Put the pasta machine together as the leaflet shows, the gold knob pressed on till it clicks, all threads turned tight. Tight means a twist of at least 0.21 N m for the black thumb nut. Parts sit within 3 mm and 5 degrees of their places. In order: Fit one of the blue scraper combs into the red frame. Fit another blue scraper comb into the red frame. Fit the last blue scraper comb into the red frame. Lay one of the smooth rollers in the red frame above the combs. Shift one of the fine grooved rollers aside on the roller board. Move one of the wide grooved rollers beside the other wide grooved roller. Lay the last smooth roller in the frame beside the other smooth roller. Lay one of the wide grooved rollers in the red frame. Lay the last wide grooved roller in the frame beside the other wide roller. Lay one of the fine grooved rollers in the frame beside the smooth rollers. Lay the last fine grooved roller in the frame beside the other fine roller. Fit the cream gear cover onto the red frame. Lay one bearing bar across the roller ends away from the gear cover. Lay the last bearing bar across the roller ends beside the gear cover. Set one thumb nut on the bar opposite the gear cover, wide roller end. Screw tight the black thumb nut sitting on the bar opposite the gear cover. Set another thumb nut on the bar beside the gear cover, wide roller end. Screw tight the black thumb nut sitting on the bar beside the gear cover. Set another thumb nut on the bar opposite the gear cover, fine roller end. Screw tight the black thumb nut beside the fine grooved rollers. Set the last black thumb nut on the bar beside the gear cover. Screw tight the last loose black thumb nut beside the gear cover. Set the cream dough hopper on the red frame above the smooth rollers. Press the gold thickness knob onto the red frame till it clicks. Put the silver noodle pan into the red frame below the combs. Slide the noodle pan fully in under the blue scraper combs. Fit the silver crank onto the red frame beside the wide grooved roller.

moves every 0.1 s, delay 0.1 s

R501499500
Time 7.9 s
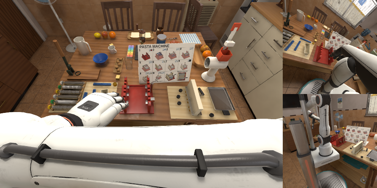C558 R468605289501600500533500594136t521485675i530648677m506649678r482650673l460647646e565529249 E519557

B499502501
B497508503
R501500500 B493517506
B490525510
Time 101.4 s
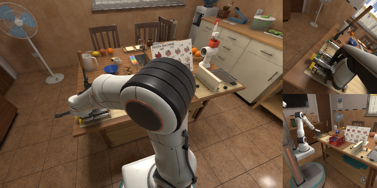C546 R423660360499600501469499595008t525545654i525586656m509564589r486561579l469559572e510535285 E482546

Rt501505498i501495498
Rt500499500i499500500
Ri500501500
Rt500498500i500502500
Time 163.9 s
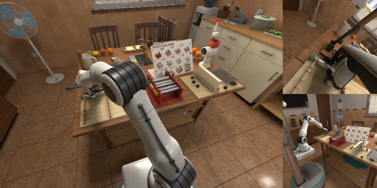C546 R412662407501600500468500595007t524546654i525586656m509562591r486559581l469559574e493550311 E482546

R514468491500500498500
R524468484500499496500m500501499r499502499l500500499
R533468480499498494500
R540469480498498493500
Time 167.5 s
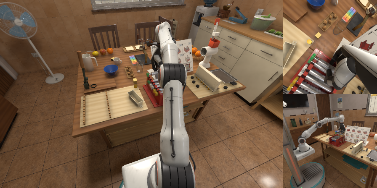C546 R537633435520580443472561574008t524546654i525587656m509564589r485561580l468559572e534571346 E482546

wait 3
R499499498
R498499498
hold
hold
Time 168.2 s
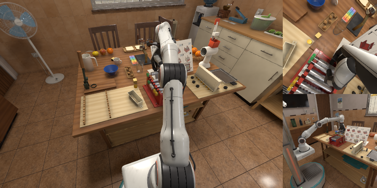C546 R536633435520580443472560575008t524546654i525587656m509564589r485561580l468559572e534571345 E482546

hold
R501505498500501501500
R501512498
R500517499500501501500
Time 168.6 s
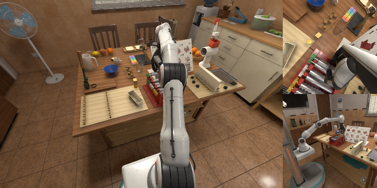C546 R536637435519580442472561575008t524546654i525587656m509564589r485561580l468559572e534570345 E482546

R499518500
R500516499
R500514499
R500510499
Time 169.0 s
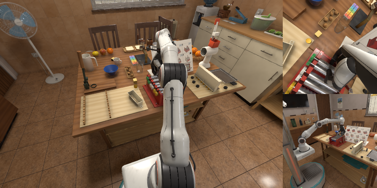C546 R536645435518579442472561574008t524546654i525587656m509564589r485561580l468559572e534571345 E482546

R500507499
R500502499
hold
hold
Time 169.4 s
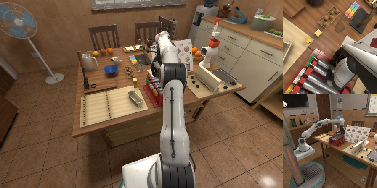C546 R536646435518580442472560575008t524546654i525587656m509564589r485561580l468559572e534570345 E482546

R500499499
hold
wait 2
Rt501507498i501493497
Rt500501500i500499500
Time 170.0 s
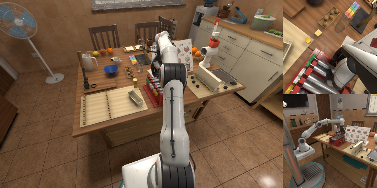C546 R536646435518580442472560575008t524546654i525587656m509564589r485561580l468559572e534570345 E482546

Rt500499500i500501500
Rt500498500i500501500
Rt500498500i500502500
Rt500497500
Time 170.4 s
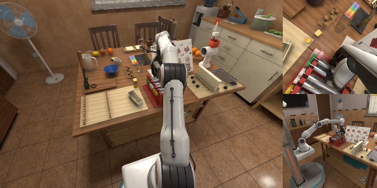C546 R536646435518580442472560575012t524543654i525590657m509564589r485561580l468559572e534570345 E482546

Ri500502499r501500500l499500500
hold
Rt500498500
Rr499500500l501500500
R500497500
R498492504
R498485506t500501500m500499506r500499502l501500503
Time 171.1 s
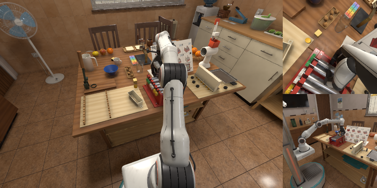C546 R536645436518580443472560575015t524541654i525591656m509564589r485561580l468559572e534572346 E482546

R498476504502500501500m500499508r501495505l502497507
R500474500504500502500m500499508r500499507l502496506
R503482494507499502500m499500509r500499505l501498506
R504493489510500503500m499500508r500500503l500500504
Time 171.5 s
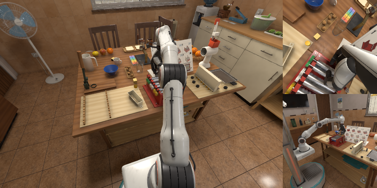C546 R536636437517583446471556577013t524542654i525591656m509562597r486558586l469556579e534567343 E482546

R504496486512500504500m500500506r500500503l500501504
R506496484514500505500r500500503l501500502
R507497482516501506500r500500503l501500502
R506498481517501506500m500500501r500500503
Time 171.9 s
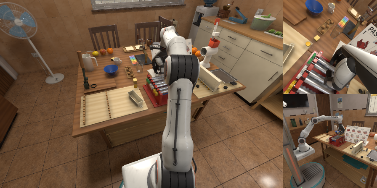C546 R538635432512592462468540586013t524542654i525591656m509562605r486558590l469556583e536549324 E482546

R507498480517500506500r500500503l501499502
R507498479517500506500r500499502
R507499480516501506500r500499502
R506499483514501505500
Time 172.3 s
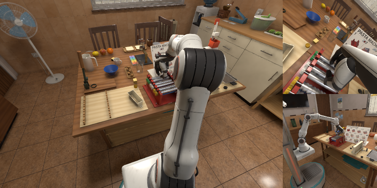C546 R540635425502599490466510593013t524542654i525591656m509562605r486557593l470555585e537538305 E482546

R505499487510501504500
R503500492505500502500
hold
hold
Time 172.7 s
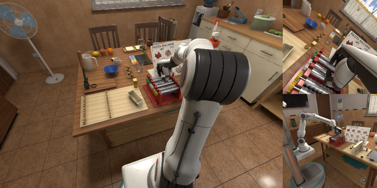C546 R541635422499600500466500594013t524542654i525591656m509562605r486557594l470555585e537535298 E482546

hold
R500498499
R500492499e500493500
R500484500e500484500
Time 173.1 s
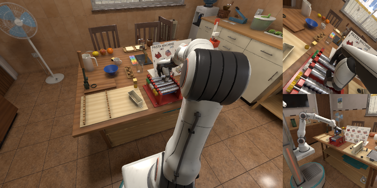C546 R541635422499600499466500594013t524542654i525591656m509562605r486557594l470555585e537534298 E482546

R500477500e500479500
R500477499e500479499
R500479499e500480499
R500484499e500482501
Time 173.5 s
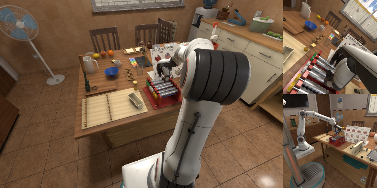C546 R541635422499600499466500594013t524542654i525591656m509562605r486557594l470555585e537534298 E482546

hold
hold
R500500499
hold
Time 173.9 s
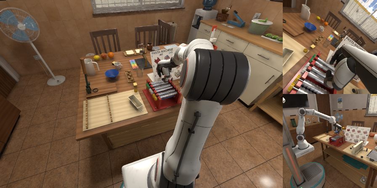C546 R541636422499600499466500594013t524542654i525591656m509562605r486557594l470555585e537535298 E482546

hold
hold
B500496500
B501490500
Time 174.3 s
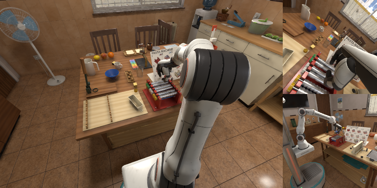C546 R541635422499600499466500594013t524542654i525591656m509562605r486557594l470555585e537535298 E482546

B501482500
B501475500
B502468500
B502462500
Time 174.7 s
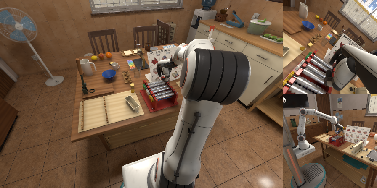C546 R541635422499600499466500594013t524542654i525591656m509562605r486557594l470555585e537535298 E482546

B503456501
B503450501
B503445500
B503442500
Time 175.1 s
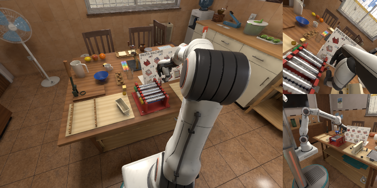C546 R541635422499600499466500594013t524542654i525591656m509562605r486557594l470555585e534535297 E482546

B504437500
B504435500
B504432500
B504430501
